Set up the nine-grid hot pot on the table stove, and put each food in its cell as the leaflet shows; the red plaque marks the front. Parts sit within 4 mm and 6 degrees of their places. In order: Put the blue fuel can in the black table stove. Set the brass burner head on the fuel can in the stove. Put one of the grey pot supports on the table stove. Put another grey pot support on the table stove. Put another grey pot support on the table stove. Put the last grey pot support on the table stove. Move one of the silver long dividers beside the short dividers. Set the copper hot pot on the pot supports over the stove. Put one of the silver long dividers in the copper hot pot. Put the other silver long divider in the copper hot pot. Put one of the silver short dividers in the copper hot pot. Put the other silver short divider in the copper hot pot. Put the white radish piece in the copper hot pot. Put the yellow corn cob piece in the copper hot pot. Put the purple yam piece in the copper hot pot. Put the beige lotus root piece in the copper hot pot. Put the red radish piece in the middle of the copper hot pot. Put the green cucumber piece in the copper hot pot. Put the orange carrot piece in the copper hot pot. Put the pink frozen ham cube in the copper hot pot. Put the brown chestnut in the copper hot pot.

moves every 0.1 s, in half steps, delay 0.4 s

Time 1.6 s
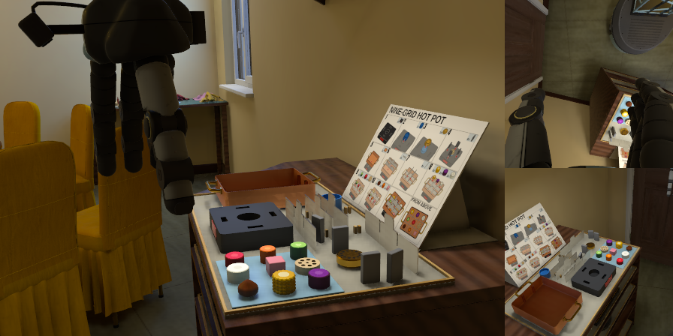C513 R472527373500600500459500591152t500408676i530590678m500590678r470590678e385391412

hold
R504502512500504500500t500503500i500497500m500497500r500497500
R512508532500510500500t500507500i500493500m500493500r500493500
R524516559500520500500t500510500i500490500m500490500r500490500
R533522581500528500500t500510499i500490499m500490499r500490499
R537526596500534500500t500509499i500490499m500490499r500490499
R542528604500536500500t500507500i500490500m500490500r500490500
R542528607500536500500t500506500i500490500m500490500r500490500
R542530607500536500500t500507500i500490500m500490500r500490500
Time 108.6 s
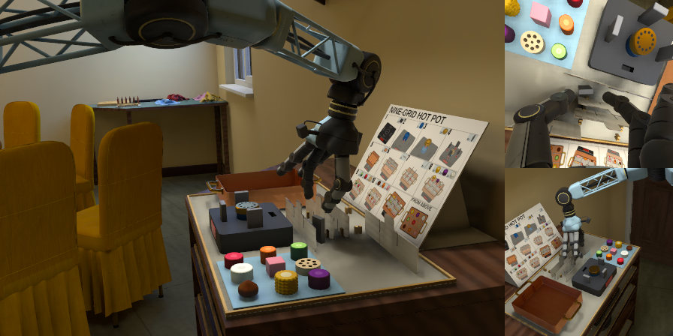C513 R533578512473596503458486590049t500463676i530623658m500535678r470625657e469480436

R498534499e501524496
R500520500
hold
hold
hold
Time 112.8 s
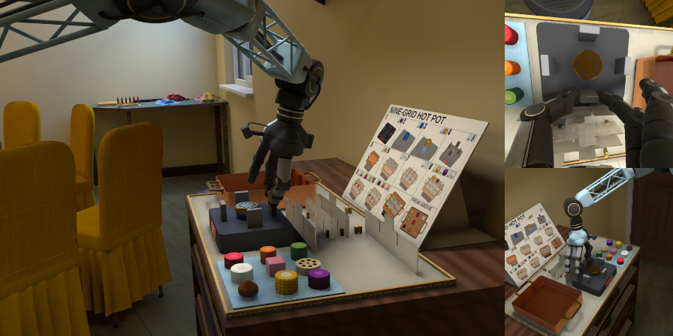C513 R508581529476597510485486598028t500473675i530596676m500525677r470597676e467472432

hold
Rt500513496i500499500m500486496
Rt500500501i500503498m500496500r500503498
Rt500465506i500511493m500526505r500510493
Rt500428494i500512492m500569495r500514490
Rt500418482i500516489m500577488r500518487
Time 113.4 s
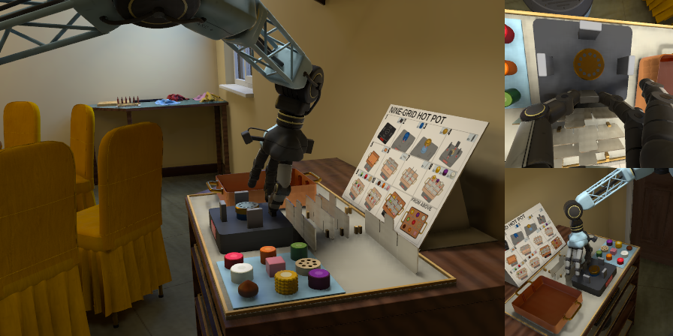C513 R508583529476597510485486598028t500473675i530596676m500525677r470597676e467472432

Rt500442480i500513491m500562480
Rt500467481i500510492m500532484
Rt500484489m500516489r500503497
Rm500507495
Rr500501499
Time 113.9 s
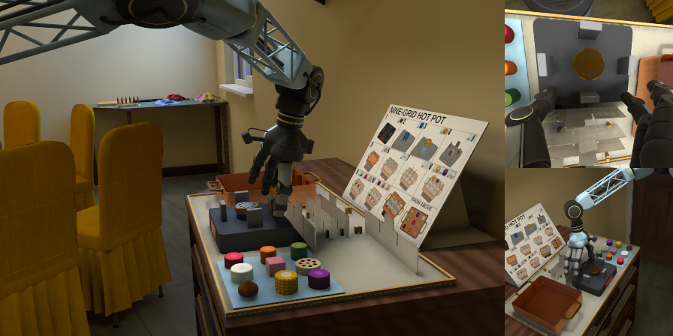C513 R508583529476597510485486598152t500397668i530613665m500603670r470615663e467472432

Rt500497497
hold
Rt500501501i500502499m500498502r500501499
Rt500509508i500503499m500490508r500503499
Rt500516513i500501501m500480513r500504498
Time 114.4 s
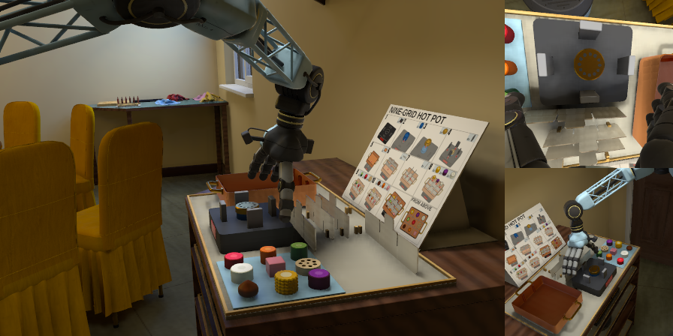C513 R508583529476597510485486598152t500381656i530618661m500619660r470618660e467472432

Rt500522516i500501500m500478514r500505497
Rt500518512i500502499m500481510
Rt500515509i500504498m500489506r500502499
Rt500508505
Rt500504502i500502499
Rt500502501m500498501
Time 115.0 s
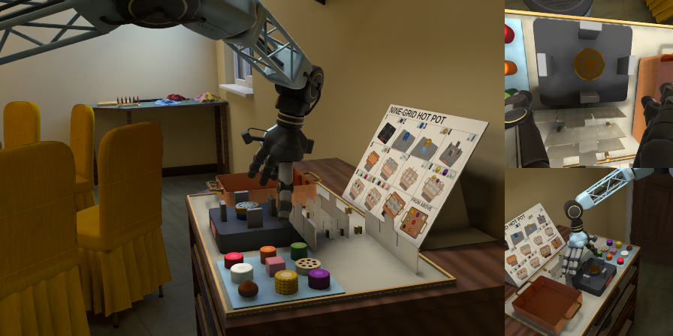C513 R508583529476597510485486598152t500397670i530620660m500598674r470623657e467472432

R500496500t500505500m500495500
R500490500t500508500m500492500
R502482501499500497500t500510500m500490500
R503478499t500510500m500490500
R511476498499500494500t500509500m500490500
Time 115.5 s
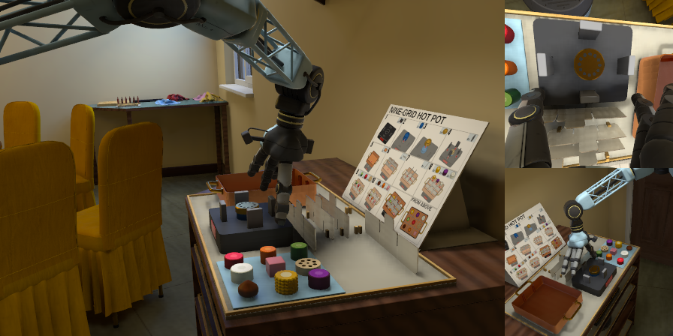C513 R508583529476597510485486598152t500409676i530625657m500588678r470625657e467472432

R520476494497500491500t500508499m500490499
R532476492495498485500t500506499m500490499e495476504
R536478493495498482500t500506500m500490500
R538482489495500482500t500507500m500490500
R534484491495500485500t500508500m500489500
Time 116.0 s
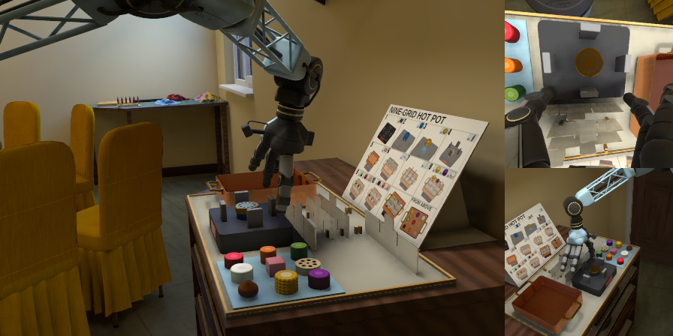C513 R511577528480598509484488598124t500424676i530625657m500571678r470625657e466467433

R529488493495500485500t500509500m500489500
R526490493496500488500t500509500m500495500
R520492494498500489500t500509500m500496500
R515494495498500492500t500509500
Rt500498500
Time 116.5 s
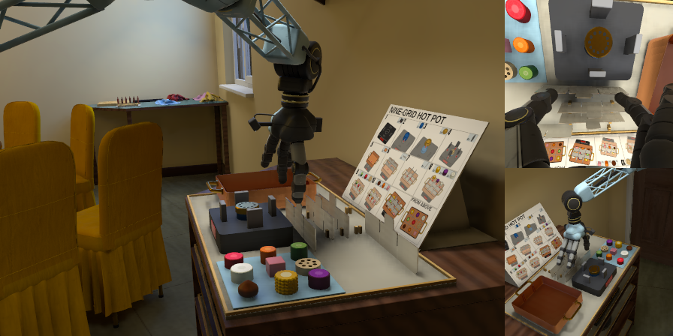C513 R521573526495600504482495598096t500435676i530625657m500554678r470625657e464461434

R503498499t500504500i500498502m500487499r500497503
Rt500500499i500500499m500499500r500500501
Rt500504499m500503500
Rt500504500i500501499r500501499
Rt500504500
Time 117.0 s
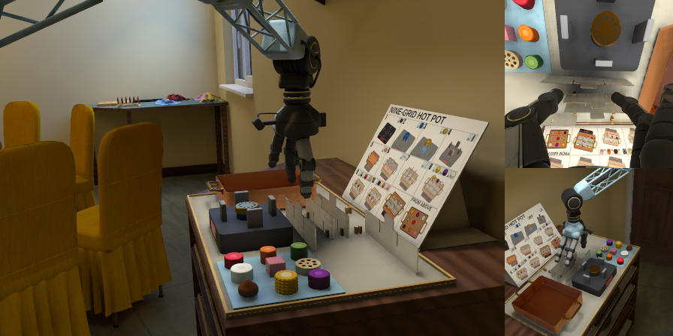C513 R523572525500600503482497598081t500441676i530624658m500546678r470624658e463459435

Ri500503497
Ri500504496r500502498
Ri500503497m500499500r500502498
R500512500t500504500m500495500
R501528503t500507500m500492500r500502498e508522503
R501542503t500510500m500490500e511530505
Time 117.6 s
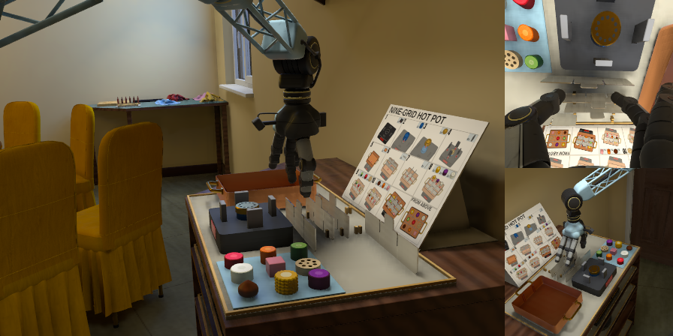C513 R523572525500600503482497598082t500446676i530621660m500551678r470623659e463459435

R501546503t500512500m500489500e510528507
R501540503t500512500m500489500e508522505
R499536502t500512500m500488500e507520504
R500524500t500512500m500488500e504514501
Rt500512500m500489500
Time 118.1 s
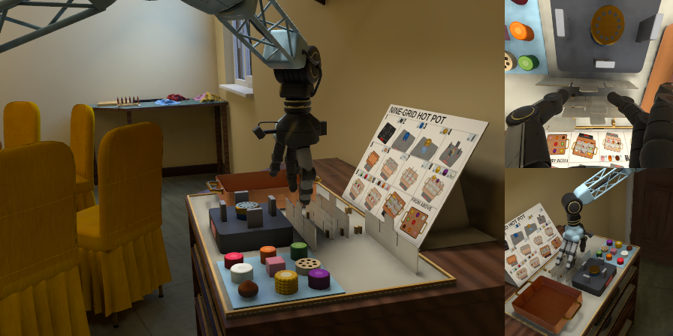C513 R524579526499600503482497598063t500455676i530621660m500541678r470622659e465463436

Rt500505500m500499500
Rt500503499i500502498m500494498r500501499
Rt500508497i500499501m500484495r500498502
R500488500t500512495i500495504m500478492r500494505
R500470500i500493505r500492506
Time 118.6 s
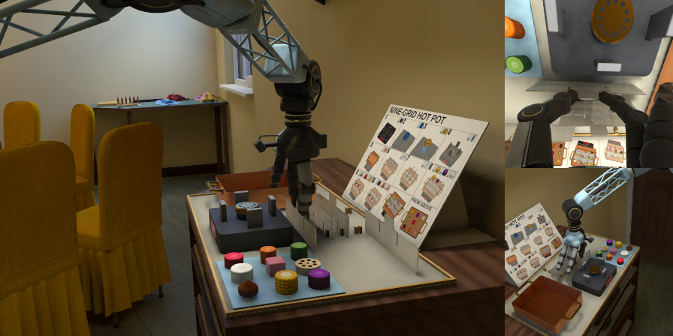C513 R524584526500600503482497598037t500469676i530621661m500529678r470622660e466466436

R503446499t500515495i500492506m500478492r500492506
R507424500t500515496i500492505r500494504e489466498
R522414503i500492505e490470501
R538414504i500493504e493476510
R561430506i500492504r500503498e503494524
R578448506499498502500e512514537
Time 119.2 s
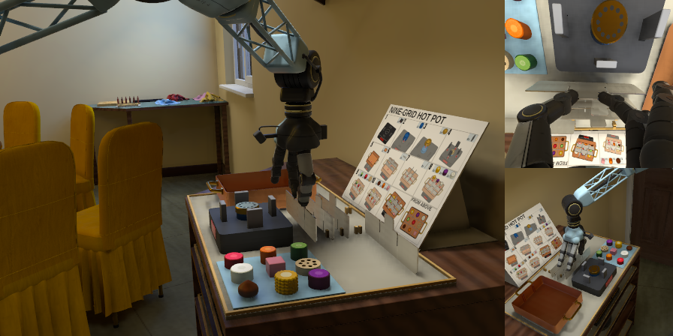C513 R525572526500600503482497598034t500469675i530609669m500527677r470607671e464461436

R591472507i500493503e520532549
R594492507500498500500i500493503r500503498e523544556
R575514506
R548534503
R525540502
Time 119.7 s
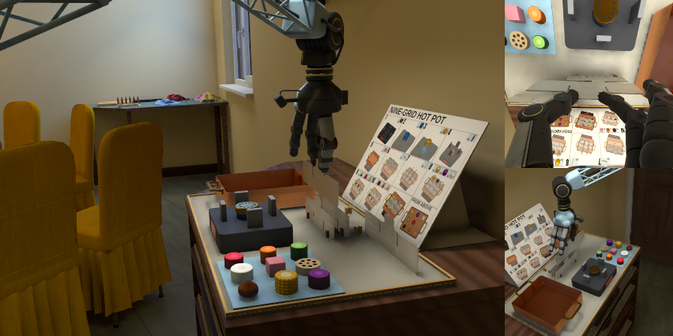C513 R540559527498600503481497598034t500469675i530600674m500527677r470605672e466462442

R510536499
R500522500
hold
hold
hold
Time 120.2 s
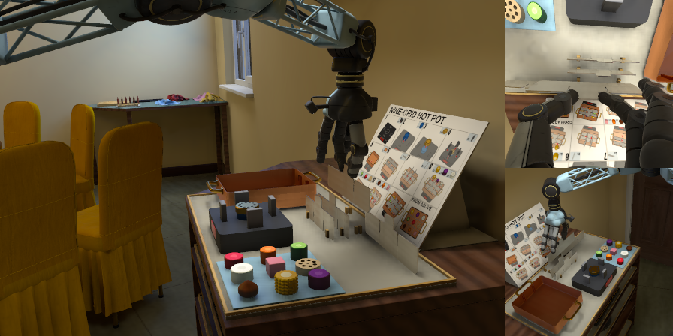C513 R552566528498600503481496598034t500469675i530595676m500527677r470605672e469471450

R500498500
hold
hold
R500514500500498500500
R500530500499498502500
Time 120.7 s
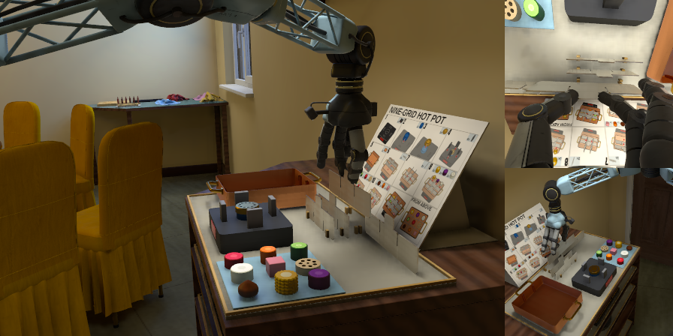C513 R552568528499600503481497598034t500469675i530595676m500527677r470605672e469471450

R500544500e508532505
R500546500499498502500
R501544498
R500540500
R500530500
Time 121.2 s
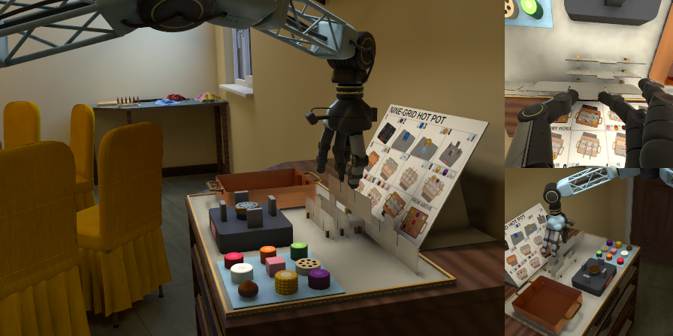C513 R552573528498600503480497598034t500469675i530595676m500527677r470605672e470475451

R498520499
R498514499
R499510502
R500506500
R500500500
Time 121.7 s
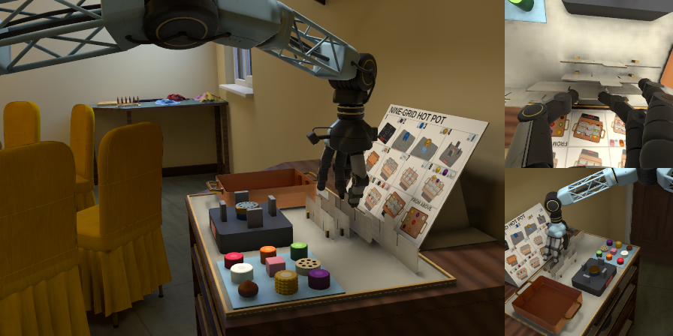C513 R552583528497600502479497598034t500469675i530595676m500527677r470605672e471480452

hold
hold
R500500500t500511497m500483495r500502499
Rt500504499m500494499r500501500
Rt500499500m500501500
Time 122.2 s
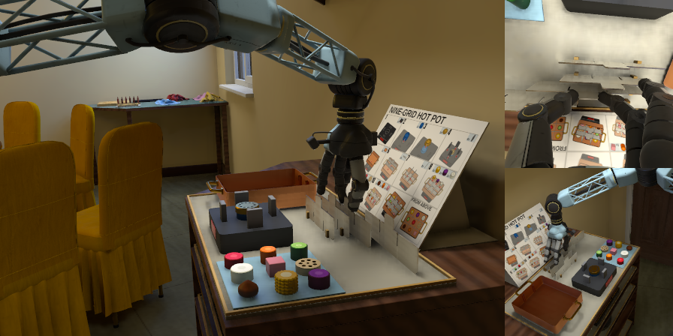C513 R552584528498600503479497598034t500469675i530595676m500527677r470605672e472481452

hold
Rt500499500
Rt500499500m500500499
Rt500497500i500502499m500503500r500502499
Rt500493500i500511494m500508500r500508495
Rt500491500i500520489m500509500r500512491
Rt500494500i500520488r500509493
Ri500514491m500503500
Rt500499500i500511492r500513489
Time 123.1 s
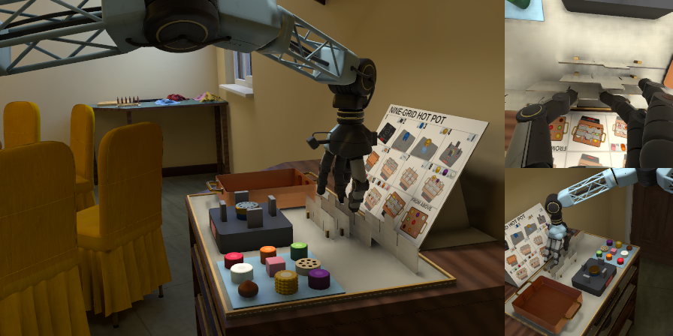C513 R552584528498600502479497598047t500463676i530601673m500534678r470609670e472481452

Ri500508494
hold
hold
Rt500496501m500505501r500505495
Rt500475503i500500499m500523502r500506495
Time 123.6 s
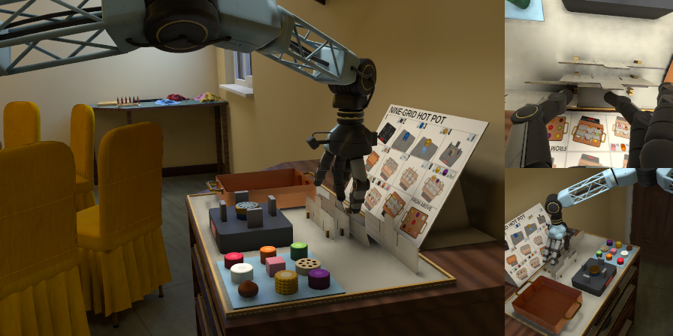C513 R552584528498600502479497598055t500459676i530623659m500538678r470617663e472481452

Rt500448497i500497501m500546500r500503497
Rt500434484i500501498m500564486r500500498
Rt500444477i500498499m500554481r500502497
Ri500498500m500535483
Ri500500497m500516490r500499499
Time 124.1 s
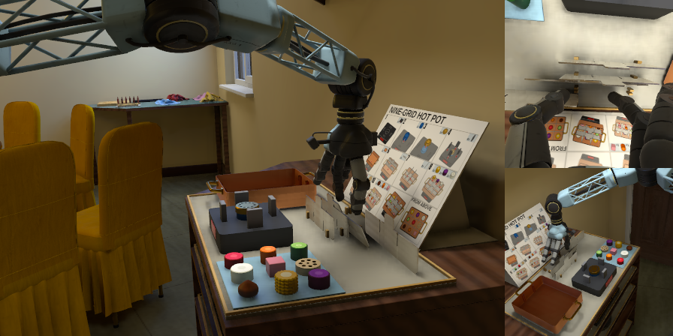C513 R552584528498600502479497598102t500437679i530620661m500562681r470621660e472481452

Rt500493495i500502497
hold
hold
R497482505t500503503i500497502m500497502r500497502
R490464512t500507507i500493504m500493504r500493504e497480498
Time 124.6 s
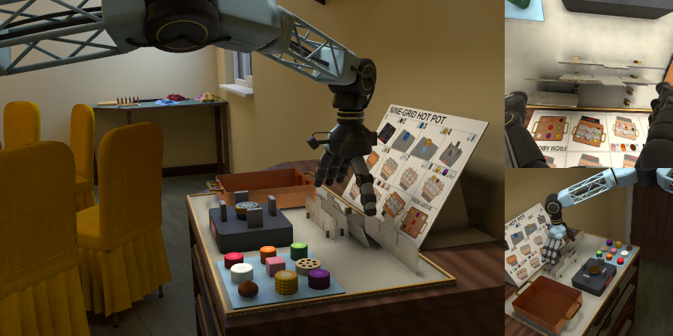C513 R552584528498600502479497598152t500382657i530618661m500618660r470618660e472481452

R474450536t500510509i500490507m500490507r500490506e495470504
R457456558t500512510i500489508m500489508r500489508e495468516
R447468577t500512509i500490507m500490507r500489508e495468530
R440482585498502499500t500513508i500490506m500490506r500489507e496474538
R437494588t500512507i500490506m500490506r500489507e498482544
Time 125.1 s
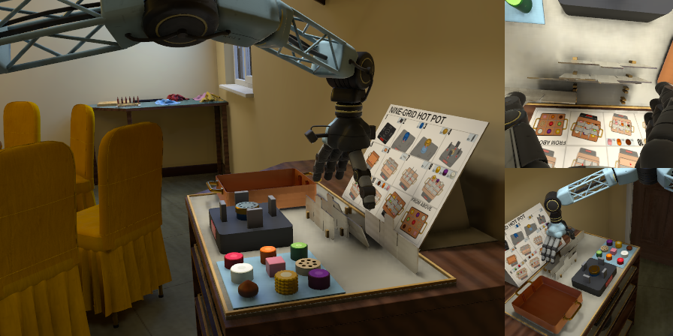C513 R550578531498600503479497598152t500386662i530612664m500612664r470611664e471477452

R436500590t500512507i500489507m500489507r500489507e498488547
R436504590t500510505i500489506m500489506r500489505e499494552
R436502590500500500500t500510503i500489504m500489504r500489503e498494554
R436504587498500499500t500508501i500490502m500489502r500496501e497498555
R435504589t500504500i500495500m500494500r500496500
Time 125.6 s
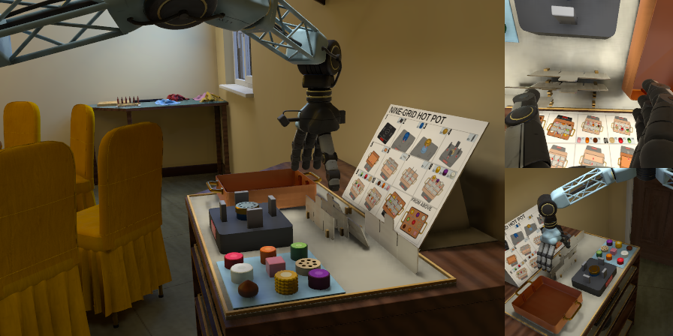C513 R535574552499600502480498598152t500403673i530596675m500597674r470595675e470471462

R436504590t500499499i500497499m500497499r500497499
R437502588500500500500t500501499
R440502585t500501500i500499500m500499500r500501500e491502561
R443502580t500508502i500496501m500496501r500497501e492506557
R457502562500500500500t500501500i500501500m500500501r500499500e492508545
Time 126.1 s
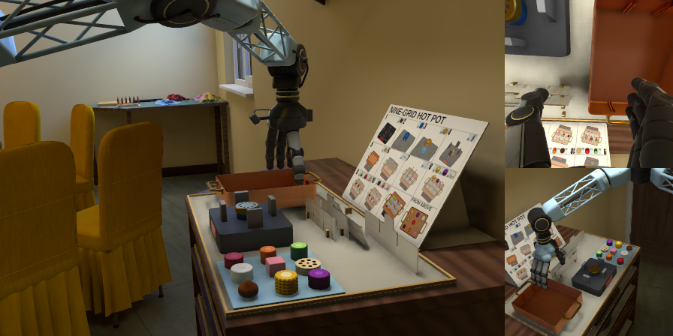C513 R517575577499600501480499598146t500413676i530583678m500583678r470583678e469470477

R469500544i500501500m500501500
R484500521
hold
R500500500
hold
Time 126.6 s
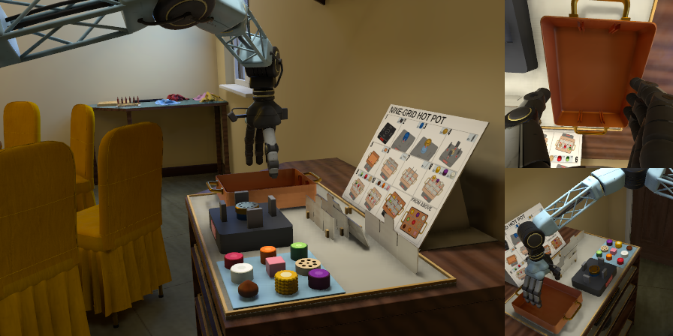C513 R505576593500600500480500598143t500416676i530582678m500582678r470582678e466470491

hold
hold
hold
R503514499
R504530501
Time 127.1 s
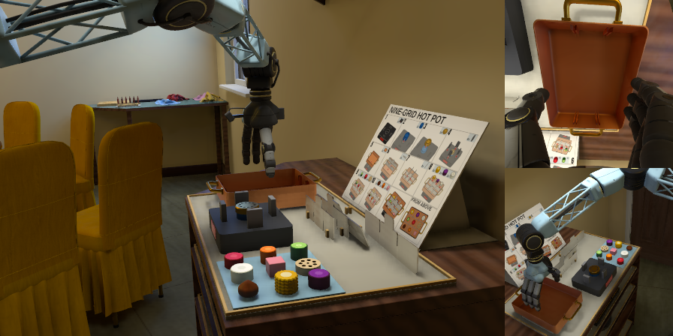C513 R505576594500600500480500598144t500415676i530582678m500582678r470582678e466470491

R506544502
R505548503
R503548502e504532508
R503542499e506530506
R501536498e503522502
R500528500e502516504
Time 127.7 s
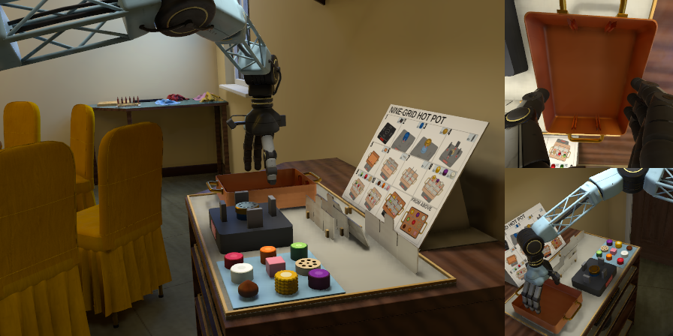C513 R506585594499600500480500598144t500415676i530582678m500582678r470582678e467475493

R499518502e501510503
Re500504500
hold
hold
R499500497t500498500i500502500m500502500r500502500
